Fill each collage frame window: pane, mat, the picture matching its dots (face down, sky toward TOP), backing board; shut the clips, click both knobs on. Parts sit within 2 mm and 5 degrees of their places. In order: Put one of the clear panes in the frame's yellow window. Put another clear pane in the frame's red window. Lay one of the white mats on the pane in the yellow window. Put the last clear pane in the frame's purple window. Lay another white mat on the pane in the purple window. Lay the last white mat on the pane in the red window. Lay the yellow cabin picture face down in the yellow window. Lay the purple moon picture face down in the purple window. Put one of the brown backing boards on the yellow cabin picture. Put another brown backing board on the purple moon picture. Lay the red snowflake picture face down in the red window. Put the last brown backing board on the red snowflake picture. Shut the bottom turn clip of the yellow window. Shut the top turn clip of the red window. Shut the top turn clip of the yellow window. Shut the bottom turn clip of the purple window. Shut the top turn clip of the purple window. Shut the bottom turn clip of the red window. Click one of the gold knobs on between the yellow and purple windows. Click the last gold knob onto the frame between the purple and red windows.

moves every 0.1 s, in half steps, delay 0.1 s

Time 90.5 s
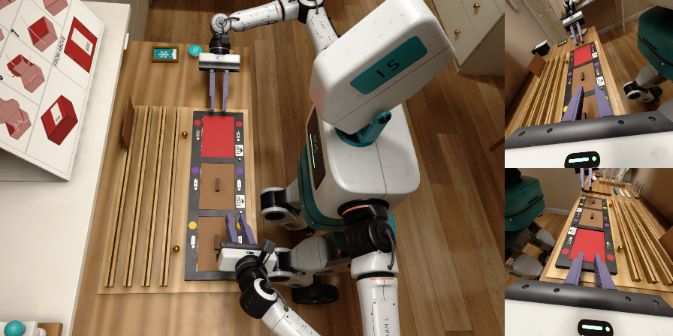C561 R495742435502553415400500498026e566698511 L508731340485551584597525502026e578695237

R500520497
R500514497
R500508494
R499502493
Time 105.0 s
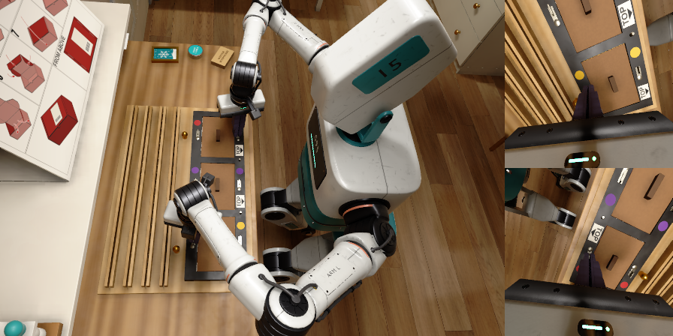C561 R510748417499600500406499465002e526686491 L482748330499600500595501469002e525665270

R499518499500494500500
hold
hold
R492518494500450497500e495502494 L507518493500550497500e502506496
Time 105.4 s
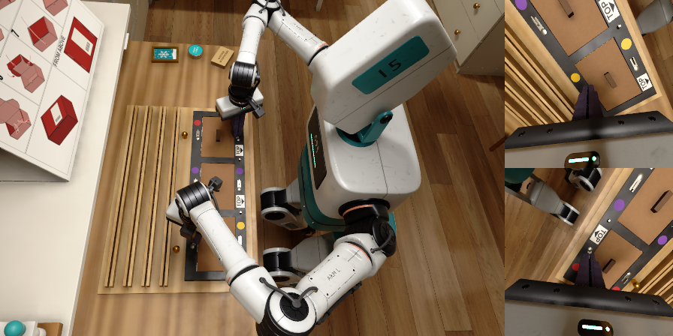C561 R509748417499600500410499456002e526687490 L483748330499600500591501459002e525666269

R488518489500404497500e489506491 L513518488499596499500
R488518484500388500500e485512486 L514518485499612499500
R490518482500388500500e484514485 L511518482497612497500
R496518480500388497500e483512483 L507518481497612497500
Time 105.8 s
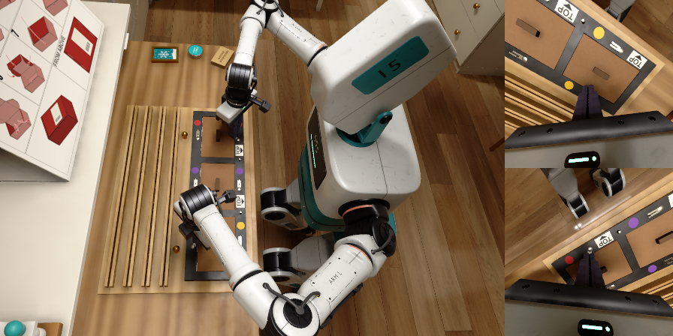C561 R507748415499600500446500416002e524687488 L485748328499600501557501418002e527667266

R498518480500394497500 L504518480499606499500
R499518487499432499500 L501518486499568499500
R500518494499474499500 L499518493499528499500
hold
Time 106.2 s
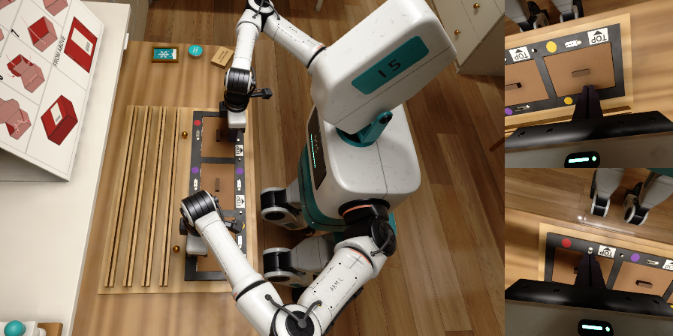C561 R506748413499600501510501401003e521688485 L486748325499600501495501400003e528670263

hold
R500510497499508499500 L500510497499492499500
R500502500499522499513 L500502500499480499513
R500500500499516499500 L500500500499486499500
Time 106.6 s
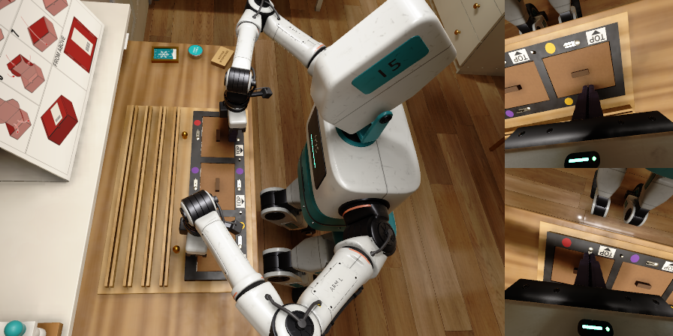C561 R506748413499600500508500400002e521688485 L486748325499600501496501400002e528670263

hold
hold
hold
hold
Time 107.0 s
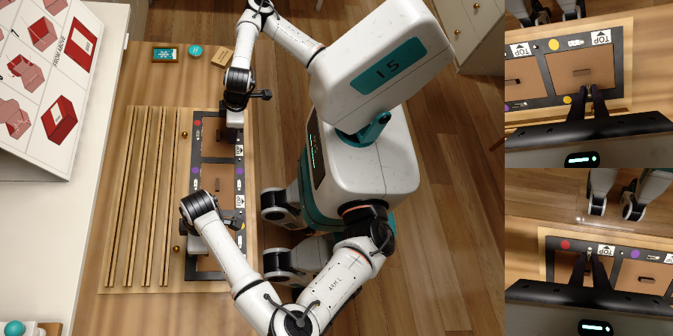C561 R506748412500600500501500400016e521688486 L486748325500600500502500400016e528670264

R500498500 L500498500
R498480494500506500500 L503480500500494500500
R491464487500516500500 L510464502500484500500
R475470463500542500500 L527470506500458500500
R460484439500568500500e460474439 L541484510500430500500e519474497
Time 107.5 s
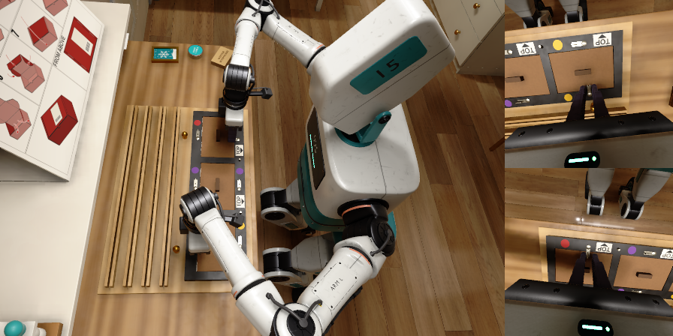C561 R505744411500600500495500400016e520686484 L487744325500600500508500400016e529668263

R452492428501582499500 L549492510500416500500e520474496
R449494425500586500500 L552494510500414500500e520478496
R449498425499588501500 L552498510501414499500e519480497
R449500425500586503500 L552500510501414499500e519480497
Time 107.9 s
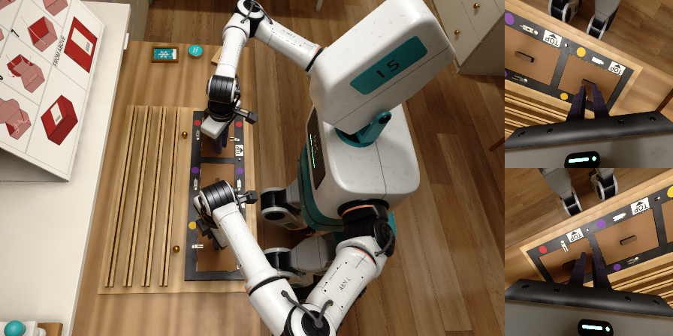C561 R496741397501600500442501419016e511681469 L497741327499600500561500421016e533663262

R451504426500584503500 L549504510501414499500e516480500
R455508431499580501500 L546506510499420499500
R461508444499566501500 L539506508499434499500
R470506457499550501500 L531506508501448499500
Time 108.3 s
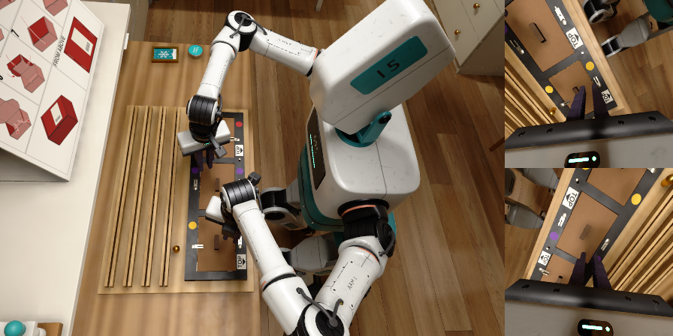C561 R485741381501600500405501469016e506678453 L508741329500600499596500472016e537659262

R479504470499534501500 L521504506503464500500
R486504481499522501500 L513502502500478500500
L506502500
hold
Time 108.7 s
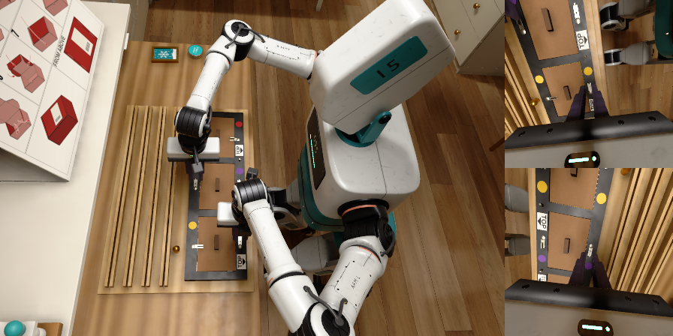C561 R480742374501600500400501497016e504678445 L513742330500600500600500501016e538657262

R500500500
hold
R500502500 L500502500
R500512500501500501500 L500512500
R500524500 L501522501
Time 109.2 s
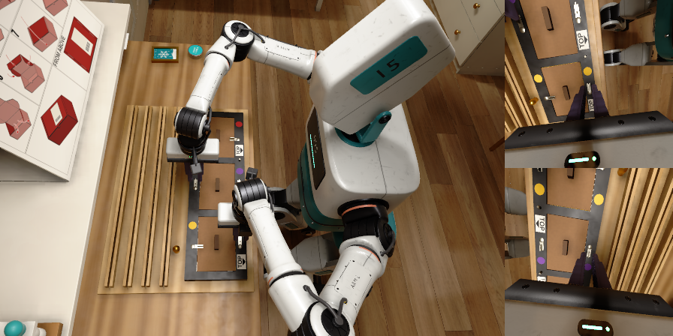C561 R480742373500600500400500498016e504678445 L513743330500600500600500502016e538657262

R500528500 L499526501
R500524500500500500484 L499522501500500500484
L500514500e499500501
R500504500 Le503496500
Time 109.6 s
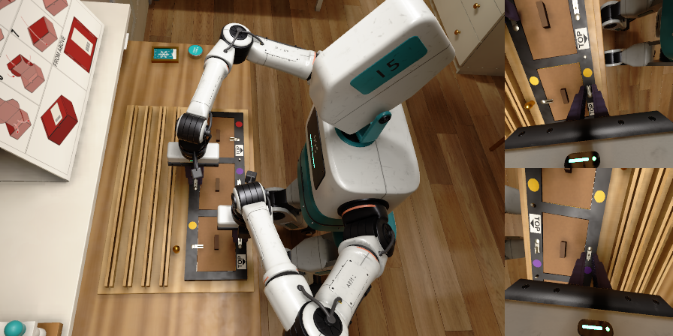C561 R480748373500600500400500498016e504681445 L513747331500600500600500502016e536659263

hold
R500500500
hold
R500502500 L500500500501498499500
R500508500500504500500 L500508500500496500500
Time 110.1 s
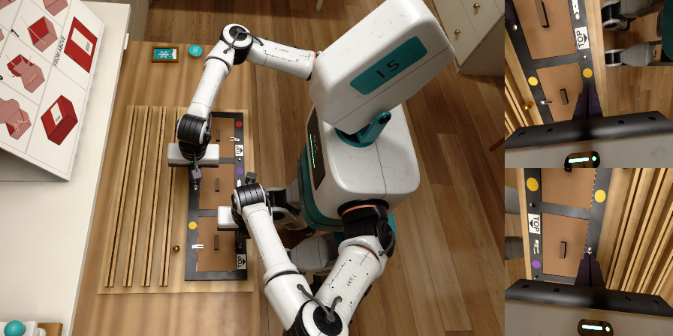C561 R480748373500600500400500498002e504681445 L513748331500600500600500502002e536658263

R503516500500516500500 L497514500500486500500
R509516498500552500500 L490516498500448500500
R516516497500592500500 L483516496501406499500e499490508
R517516493499610499500 L482516492501388499500e502490506
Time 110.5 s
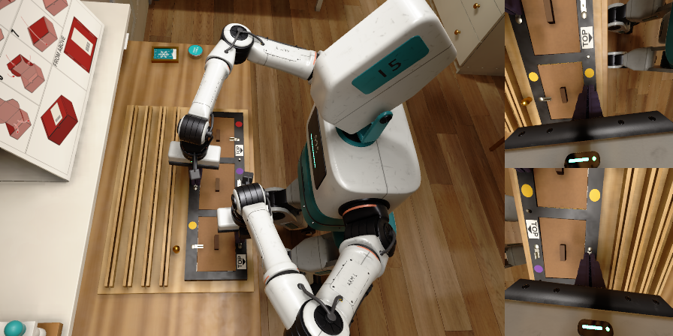C561 R481748373499600500401499515002e504681445 L512748331500600500598500517002e536658263

R516516488499612499500 L484516488500386500500e500508494
R514516485499614499500 L487516485500384500500e502514490
R511516482499614499500 L490516482500384500500e504518486
R507516481499614499500 L494516481500384500500e505516485
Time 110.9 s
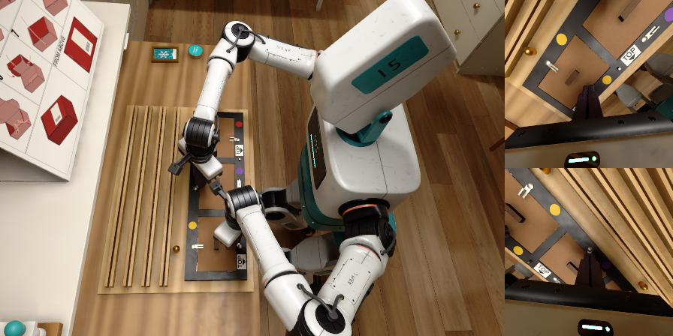C561 R484748371499600501443499582002e504678443 L509748329500600500555500583002e537658263

R503516482499606499500 L497516481500392500500e504520483
R501516489499568499500 L499516487500430500500e502518487
R500516494
R500516494499510499500 L500516497499490499500
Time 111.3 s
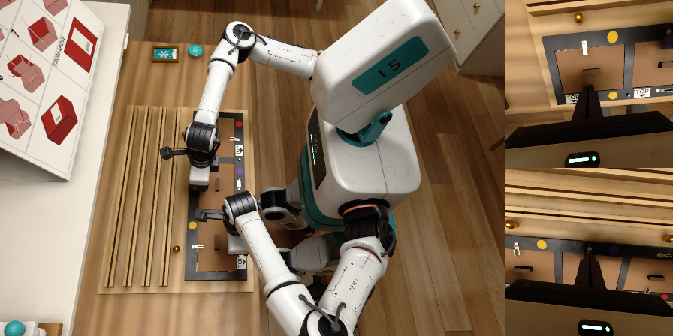C561 R485748369500600501507499600003e505676440 L508748326499600500490500600003e538661260

hold
hold
R497508497499496499500 L499508499500508497500
R496500498499488499513 L500500500499518499513
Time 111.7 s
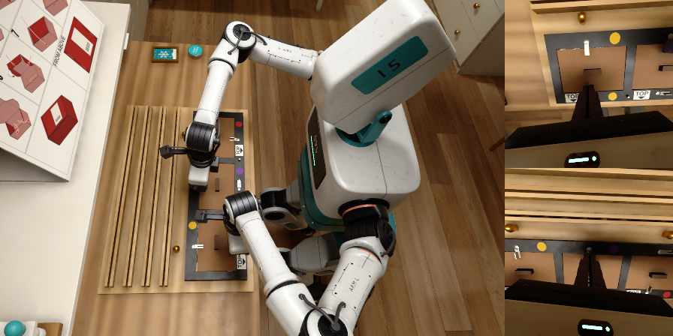C561 R485748369500600501509500600003e505676440 L508748326499600500488500599003e538661260

R496500498499492501500 L500498500500512500500
R497498500499500501500 L501498501500504500500
hold
hold
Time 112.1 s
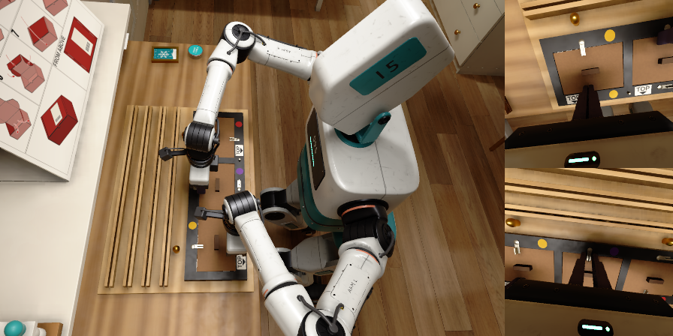C561 R485748368500600500502500600016e505676441 L508748325500600500498500600002e538661260

hold
R499498501500500500500
R498482507500494500500
R497464518500482500500 L499498501
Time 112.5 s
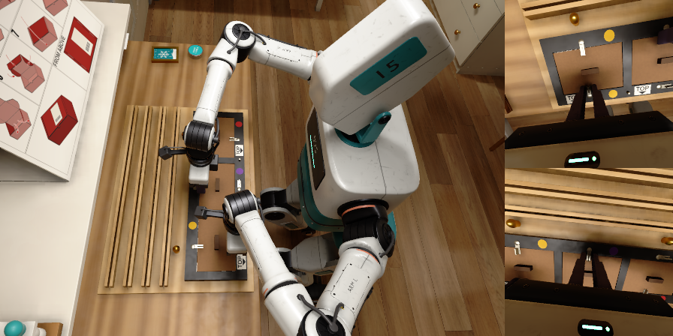C561 R484747369500600500502500600016e505676441 L508748326500600499498501600016e538661260

R496470546500456500500 L500480506500504500500
R491484575500430500500 L500464516500516500500
R489492590500416500500e515506580 L504470547500542500500
R487494591500412500500e519506579 L505484575500568500500
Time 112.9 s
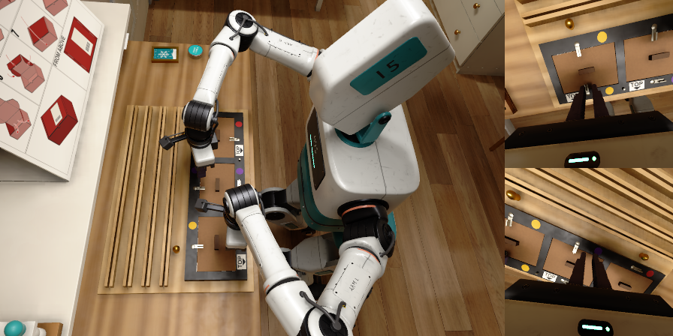C561 R483742381499600500464500593016e506675450 L508743328500600500507501600016e538659261

R489498593501410501500 L506492591500582500500
R489502593503410500500 L507494593501586499500
R489504590503414500500 L507498593501586499500e447498576
R489506584501418499500 L507502593501586499500e451502581
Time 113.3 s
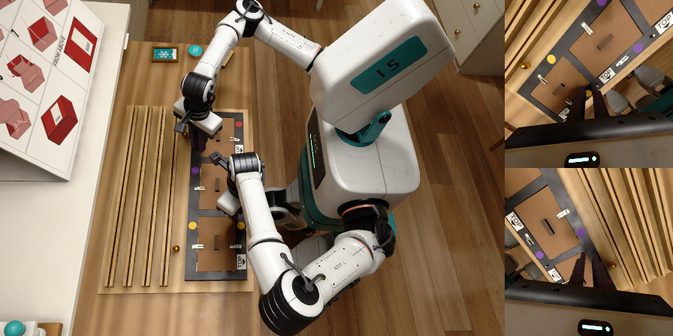C561 R480741401499600500414499550016e511677468 L510741348500600499564500577016e527656275

R493508570500432500500 L506504591501584499500
R494506553500448500500 L506508585501578499500
R495504537503464500500 L504508571501566501500
R496504522501476499500 L502506554501550501500
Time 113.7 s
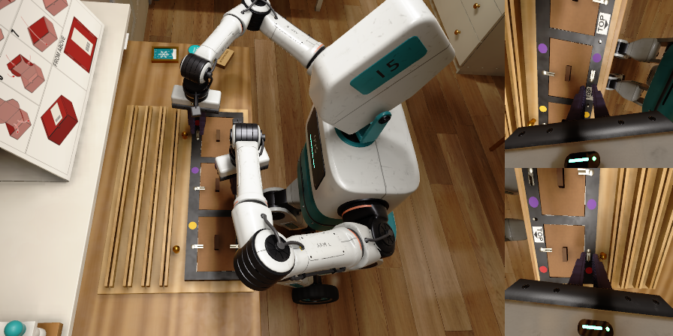C561 R479742415499600499400499506016e517681479 L511742367501600499596500526016e517658292

R498502510500488500500 L502504536501534499500
R500500503 L501504523501522499500
L501502510
hold
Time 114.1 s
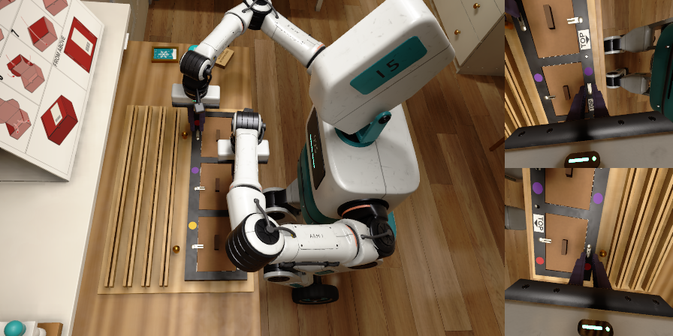C561 R479743417499600499400499498016e519682481 L512743374501600499600499503016e513661301

hold
R501512499 L501510499501500501500
R501522499501500499500 L501522499
R501526499 L502526496500502500500
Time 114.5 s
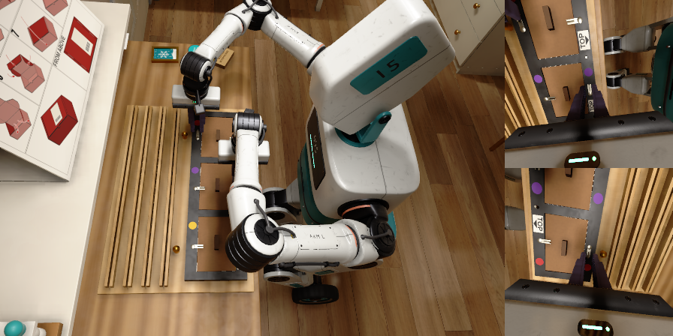C561 R479744417499600500400499499016e519682481 L512744374500600500600500503016e513661301

R501522499501500499484 L500522497500502500484
L501512499
R500504500
hold
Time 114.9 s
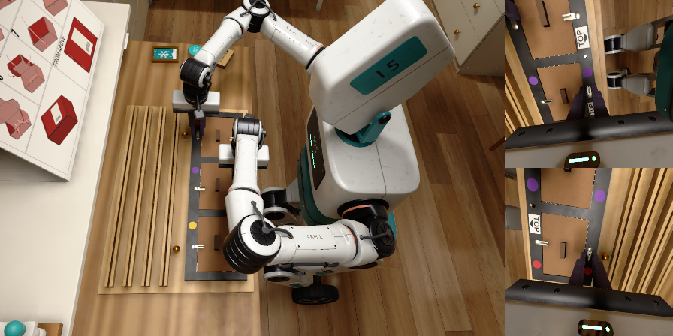C561 R479748417500600501400500498016e518684481 L512748374500600500600500502015e512663301

hold
hold
R500502500 L500502500
R500508500499504501500 L499508501500496500500
R503516500500514500500 L497516500500484500500e500498503
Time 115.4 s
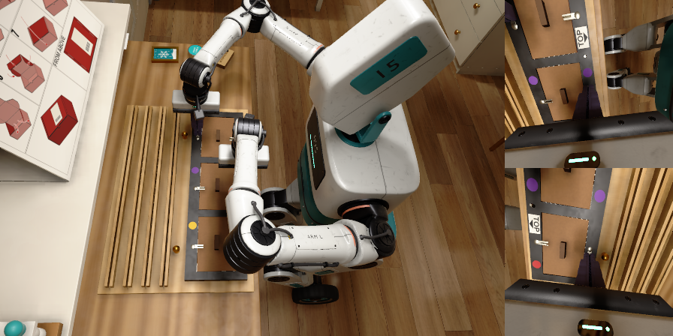C561 R479748417500600501400500498002e518684481 L512748374500600500600500502002e512663301

R509516498499552499500 L490516498500448500500e504490504
R516518497499592499500 L483518496500408500500e507484505
R517518493499610499500 L482518492500388500500e511480504
R516518488497614497500e501494499 L482518489500386500500e513478502
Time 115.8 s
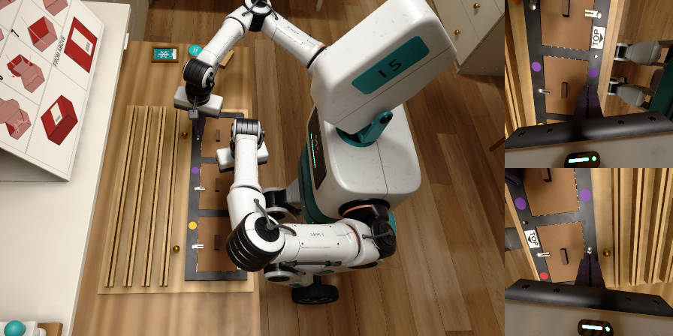C561 R481748417499600501406499533002e518684481 L511748373500600500593500536002e513660301

R514518485497614497500 L485518484500386500500e514476501
R511518482499614499500 L488518481500384500500e515474502
R507518481499614499500 L491518478499384499500
R503518482499606499500 L496518480499392499500
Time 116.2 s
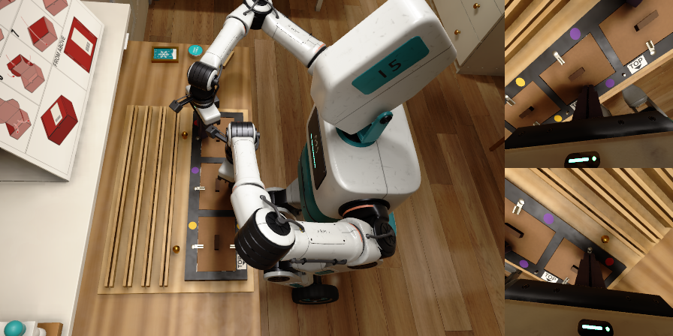C561 R484748414499600501461499592002e518681480 L508748371499600500536500593002e516654301

R499518487499568499500 L498518486497432500500
R500518494 L498518491497472500500
R500516494497510500500
hold
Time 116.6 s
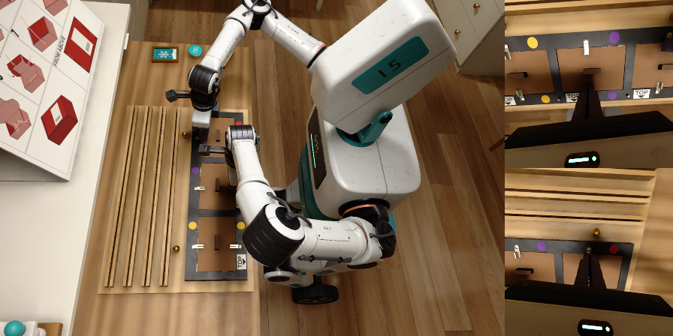C561 R484748412500600501509499600003e517680479 L507748369499600500489500599003e519651301

hold
R500508497499492499500 L497508497499510499500
R501502499499480499513 L499502499499522499513
R500500500499486499500 L497500500499514499500
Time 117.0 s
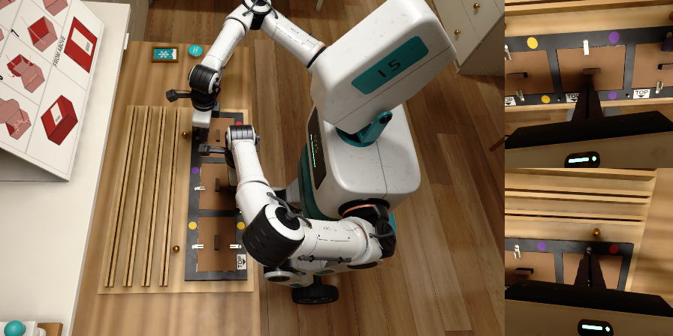C561 R484748412499600501506499600002e517680479 L507748369499600500493500600002e519651301

hold
L500500500500500500500
R500498500499500499520 L501498499500500500520
R497480500 L497480497
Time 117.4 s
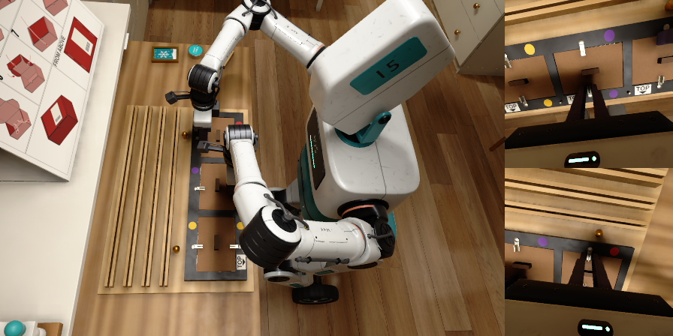C561 R484748412500600500499500600016e518680479 L507748369500600500499500600016e519652300

R490466501 L492466491
R466468506 L474470467
R442480513 L453484440
R440496513 L441492427
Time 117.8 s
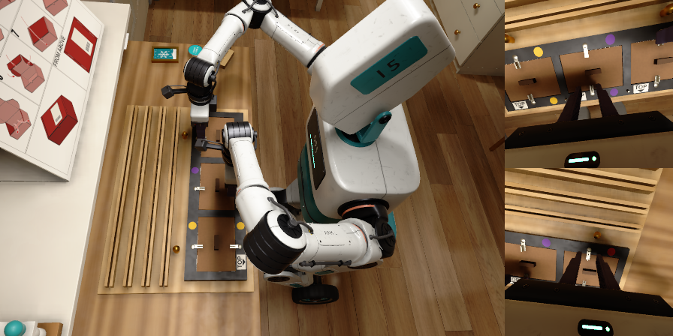C561 R481742413500600499499501600036e517679478 L505742366499600500499500600036e520651296

R453506510 L441494424
R467510508 L441496424e514514450
R480508504 L440500423500498500500
R490504501501498501500 L440502423
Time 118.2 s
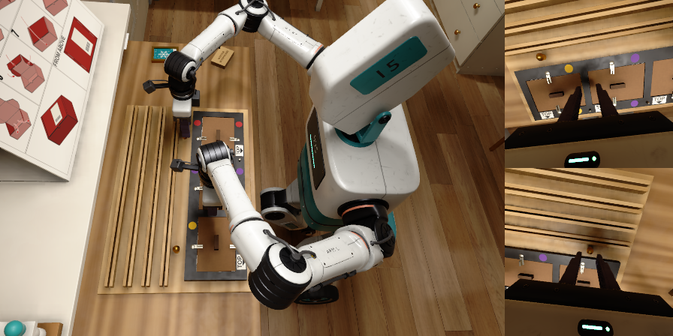C561 R470742415501600500499501600036e515680475 L492741349500600500499500600036e523654284

L441504424
L443506430
L449508436
L458508446499498501500
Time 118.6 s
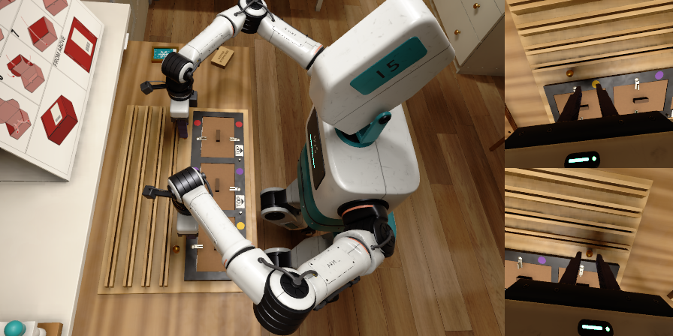C561 R469743415500600500498500600036e515680474 L479742333500600501498499600036e524659275

L469506458
L479504473
L485504484
hold
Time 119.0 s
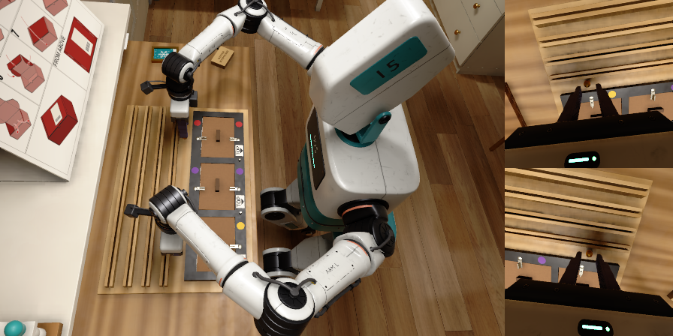C561 R469743415500600500498500600036e515680475 L471743324500600500497500600036e525663272

L499500499
hold
hold
R500512500 L499518501
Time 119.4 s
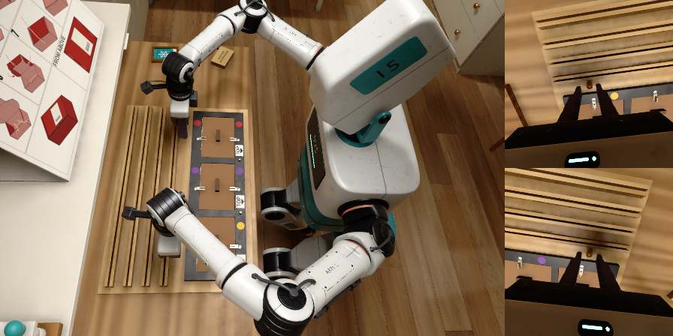C561 R469743415500600500498500600036e515680475 L470743323500600500497500600036e525663272

R500524503 L498534504500502500500
R500530503 L498540504e490508506
R501528501499500501500 L499534501
R500524500 L500518500
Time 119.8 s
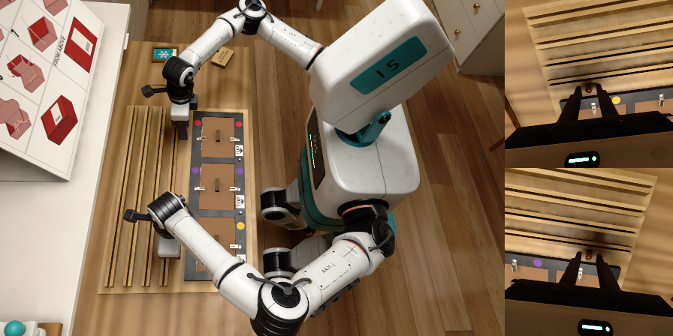C561 R469748416500600500498500600036e515681475 L470750323500600500498500600036e523665273

R500520500 L500506500
R500512500
hold
hold
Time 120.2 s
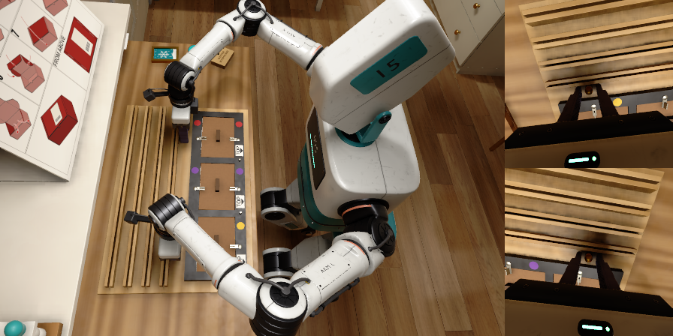C561 R469751416500600500498500600036e515683476 L470751323500600500498500600036e523665273

R500500500500500500464 L500500500500500500464
hold
hold
hold
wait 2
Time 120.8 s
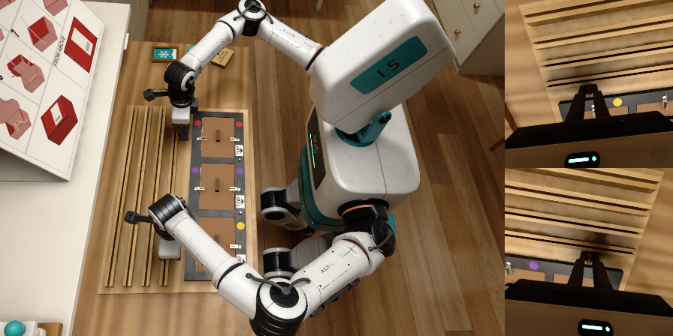C561 R469751416500600500498500600017e515683476 L470751323500600500498500600017e523665273

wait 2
R500476500 L500480500
R503454497 L504460502
R523448487e506470498 L515448508
R548458476e507470499 L530452519
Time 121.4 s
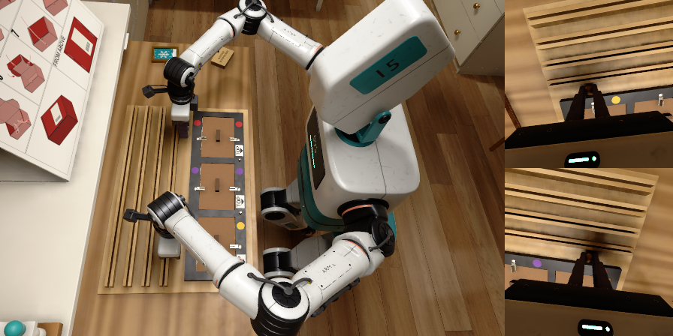C561 R469746416500600499498501600017e515681476 L470747324500600500498500600017e524664273

R573474465501500499500 L553470533
R591490455 L572490546
R597500449 L582500550500500497500
R597500449 L583500552e511474509
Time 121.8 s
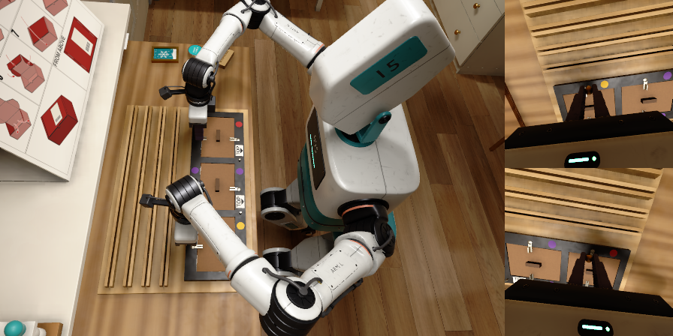C561 R484740408499600500498500600017e516676476 L481740330499600500498500600017e527659272

R594500452 L583500552
R589502456 L582500550
R575504463 L576500547
R556506472 L572502543
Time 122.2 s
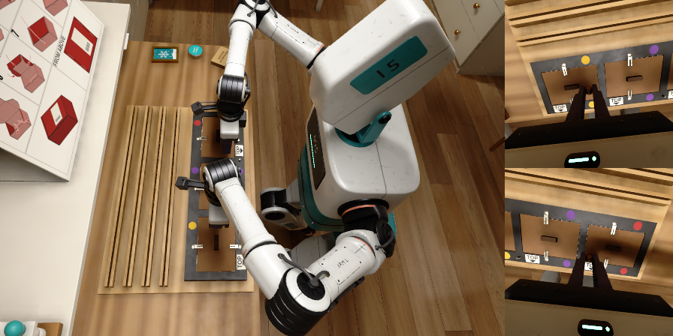C561 R504740397499600500498500600017e515674472 L499740341500600500498500600017e529653275

R532512482 L557504535
R515516492 L541508525
R503512497 L522512516
L509514508
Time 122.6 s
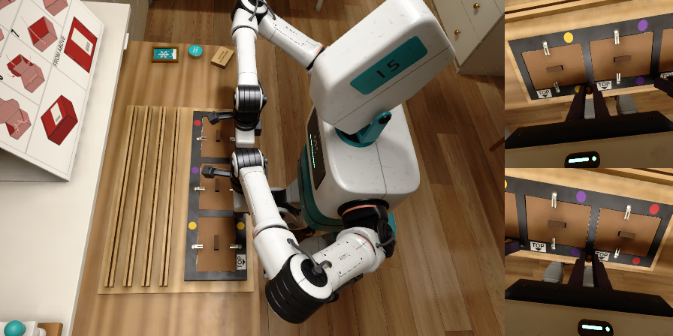C561 R512743393500600500498500600017e513673468 L512741349500600500498500600017e529650280

R500500500 L504512502
R500500500500502500500
Re503492500
R500500500500500500500
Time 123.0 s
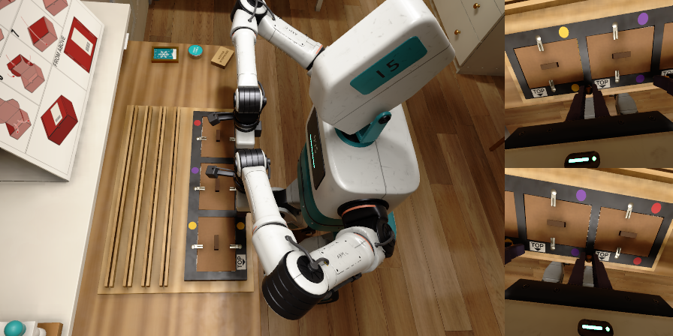C561 R512743393500600500499500600017e513674468 L514743350501600500498500600017e528650280

R500500500
hold
hold
R500502500 L497502500
R500504500 L496504498
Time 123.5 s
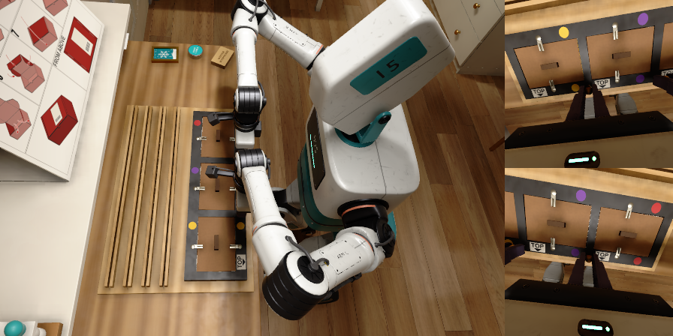C561 R512743393500600500499500600017e513673468 L513743350501600500498500600017e528650280

R500508500 L497508500
R500510500 L500508500
R500510500 L500510500
R500510500 L500510500
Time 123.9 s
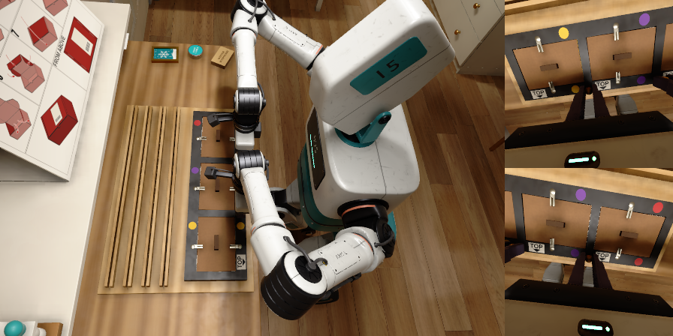C561 R512745393500600500499500600017e513673468 L513745350501600500498500600017e527651281

R500510500 L500512500
R500510500 L500510500
hold
hold
